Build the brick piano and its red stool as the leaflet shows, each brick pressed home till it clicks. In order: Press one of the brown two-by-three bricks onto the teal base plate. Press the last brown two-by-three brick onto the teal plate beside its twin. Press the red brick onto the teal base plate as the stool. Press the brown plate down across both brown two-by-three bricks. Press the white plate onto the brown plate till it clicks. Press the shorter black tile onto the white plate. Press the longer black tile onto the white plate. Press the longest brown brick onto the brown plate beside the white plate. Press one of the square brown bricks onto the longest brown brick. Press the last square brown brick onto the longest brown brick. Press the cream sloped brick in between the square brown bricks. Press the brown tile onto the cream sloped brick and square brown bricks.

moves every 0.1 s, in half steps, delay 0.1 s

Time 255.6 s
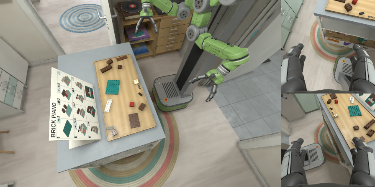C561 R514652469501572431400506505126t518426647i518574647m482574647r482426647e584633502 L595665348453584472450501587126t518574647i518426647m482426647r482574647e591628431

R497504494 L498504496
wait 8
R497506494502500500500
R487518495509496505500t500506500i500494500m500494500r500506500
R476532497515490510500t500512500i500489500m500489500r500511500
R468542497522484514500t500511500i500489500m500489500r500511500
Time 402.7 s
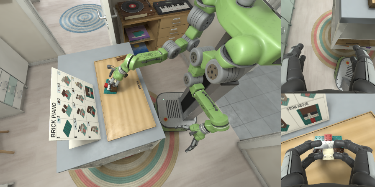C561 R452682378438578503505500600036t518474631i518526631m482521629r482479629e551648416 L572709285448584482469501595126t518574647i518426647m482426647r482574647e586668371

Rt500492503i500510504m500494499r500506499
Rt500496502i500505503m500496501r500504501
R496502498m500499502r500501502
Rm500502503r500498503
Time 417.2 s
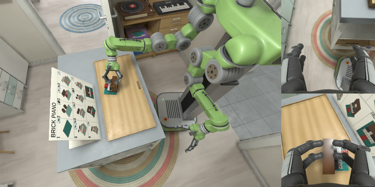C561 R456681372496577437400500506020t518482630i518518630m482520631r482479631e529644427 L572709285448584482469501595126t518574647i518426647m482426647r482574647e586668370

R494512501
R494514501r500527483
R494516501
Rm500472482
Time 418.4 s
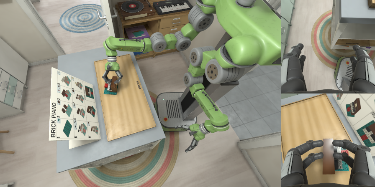C561 R456681372496578437400500506020t518482630i518518630m482520631r482479631e529643427 L572709285448584482469501595126t518574647i518426647m482426647r482574647e586668370

Rm500472481r500528481
R494502499
hold
hold
hold
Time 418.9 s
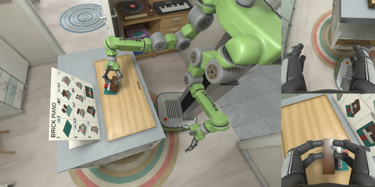C561 R456681372496578437400500506020t518482630i518518630m482520631r482479631e529643427 L572709285448584482469501595126t518574647i518426647m482426647r482574647e586668370

hold
R496504500502500502500
R496506500
R494508499500500500500r500528480
R494510499m500472480
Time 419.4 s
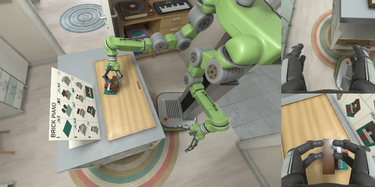C561 R456681372496578438400499506020t518482630i518518630m482520631r482479631e530643427 L572709285448584482469501595126t518574647i518426647m482426647r482574647e586668370

R494510501
R494510501
R494510499
R494512499
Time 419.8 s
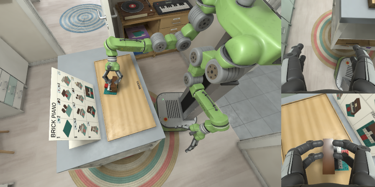C561 R456682372496578437400499506020t518482630i518518630m482520631r482479631e530644427 L572709285448584482469501595126t518574647i518426647m482426647r482574647e586668370

R494514499
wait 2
R494510501t500493500i500506500m500477482r500523482
R494508501t500488501i500512500m500483485r500517485
Rt500485504i500517505m500488493r500512493
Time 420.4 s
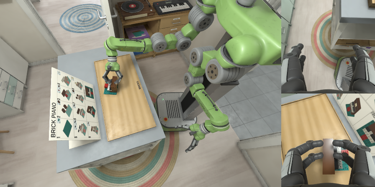C561 R456682372496578438400499506027t518478631i518521630m482521630r482479630e529644427 L572709285448584482469501595126t518574647i518426647m482426647r482574647e586668371

R496504498t500488506i500513506m500491498r500510498
R496500500i500508505m500493501r500508501
Rt500497502m500496502r500505502
R494500499m500499502r500501502
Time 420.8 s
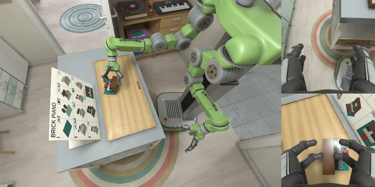C561 R456682372496578438400499506056t518464636i518536636m482521631r482480631e530644427 L572709285448584482469501595126t518574647i518426647m482426647r482574647e586668370

R494496499t500503497i500496494m500499495r500501495
R494490501t500501500i500501502m500506504r500494504
R496484500t500502500i500496495m500503497r500497496
R502484502t500499501i500503503m500514506r500486506
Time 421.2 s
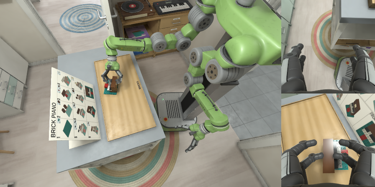C561 R456679372496578438400499506054t518465635i518535635m482523632r482478633e530642427 L572709285448584482469501595126t518574647i518426647m482426647r482574647e586668370

R510486501t500495506i500508509m500517511r500483511
R526490503t500489511i500510513m500518514r500482515
R543496506i500508509m500512509r500487509
R543500506r500494504
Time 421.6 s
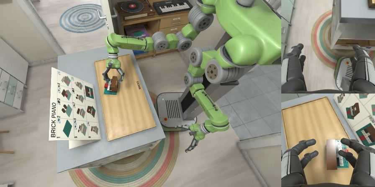C561 R460676373495578437400499506066t518460642i518542643m482540643r482461643e533643428 L572709285448584482469501595126t518574647i518426647m482426647r482574647e586668370

R531504505i500501501
R514506503t500500499
hold
hold
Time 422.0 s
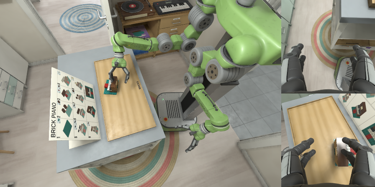C561 R468676374495578437400499506074t518455647i518545647m482545646r482455647e540646429 L572709285448584482469501595126t518574647i518426647m482426647r482574647e586668371

R494506499
hold
hold
R496508500500500498500
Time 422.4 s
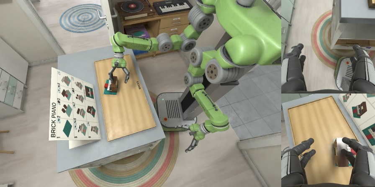C561 R467676374496578437400499506074t518455646i518545647m482545646r482455647e540646429 L572709285448584482469501595126t518574647i518426647m482426647r482574647e586668370

R494514501
R494518501
R496520500
R496520500
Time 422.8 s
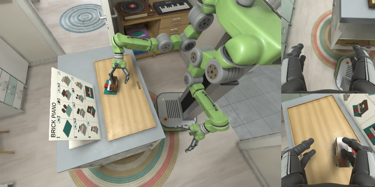C561 R467678374496578437400500506074t518455646i518545647m482545646r482455647e540646429 L572709285448584482469501595126t518574647i518426647m482426647r482574647e586668370

R496524500
R496528500m500501501
R496534500
R496538500m500501502
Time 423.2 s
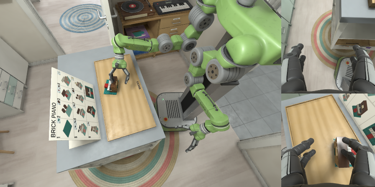C561 R467679374494578437400497506074t518455646i518545647m482545645r482455647e540647429 L572709285448583482469501595126t518574647i518426647m482426647r482574647e586668371

R496542500
R498546500
R498550500m500502503
R498550500m500503503
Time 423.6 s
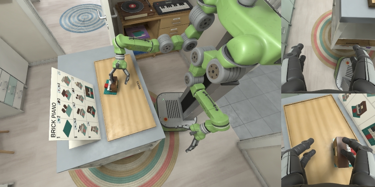C561 R467679374492577437400495506074t518455646i518545647m482543645r482455647e541649429 L572709285448583482469501595126t518574647i518426647m482426647r482574647e586668371

hold
Rm500504504e510518501
Rm500505504
hold
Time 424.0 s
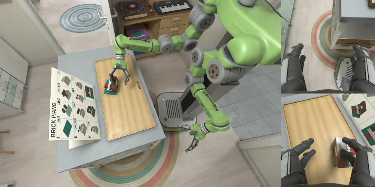C561 R467679374491577437400494506074t518455646i518545647m482542646r482455647e541649429 L572709285448583482469501595126t518574647i518426647m482426647r482574647e586668371

R498546500m500506503
R498534500m500507503
R498520498
R496504498m500507502
R496490498m500507502
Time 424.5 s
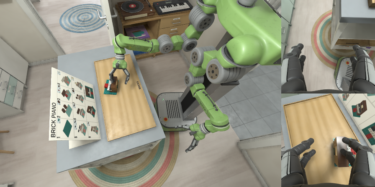C561 R467679374494578438400497506074t518455646i518545647m482544648r482455647e540648429 L572709285448584482469501595126t518574647i518426647m482426647r482574647e586668371

R496476498m500507501
R502464500m500500499
R521460512m500496498
R540456522m500495498
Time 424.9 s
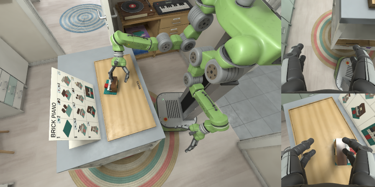C561 R469671375496578438400500506074t518455646i518545647m482548648r482455647e541644430 L572709285448584482469501595126t518574647i518426647m482426647r482574647e586668370

R553450531
R556446534
R549454531
R541462524
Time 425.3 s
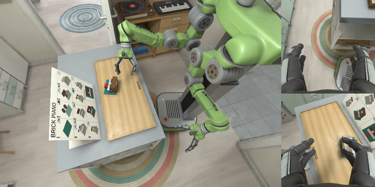C561 R482659381495578437400499507074t518455646i518545647m482545647r482455647e550643433 L572709285448584482469501595126t518574647i518426647m482426647r482574647e586668371

R528474517
R517486510
R507496505
hold
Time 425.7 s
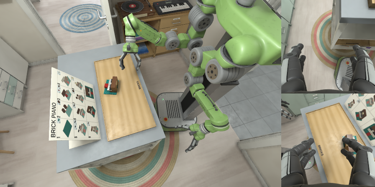C561 R487655384496578437400500506074t518455646i518545647m482545647r482455647e552645434 L572709285448584482469501595126t518574647i518426647m482426647r482574647e586668371

hold
R496504498
hold
hold
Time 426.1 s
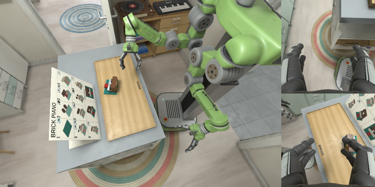C561 R487655384496578437400500506074t518455646i518545647m482545647r482455647e552645434 L572709285448584482469501595126t518574647i518426647m482426647r482574647e586668371

hold
hold
hold
hold
